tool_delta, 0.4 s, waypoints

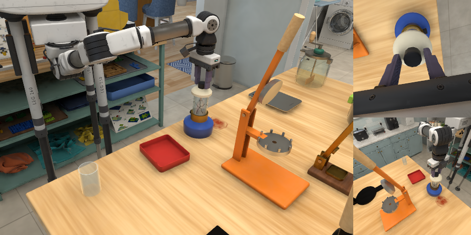R 116 448 976, 1 100 0, -65 0 76, 42. Camera 1565, 2 53 85, 100 -4 0

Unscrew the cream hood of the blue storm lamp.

R500500500500500503460
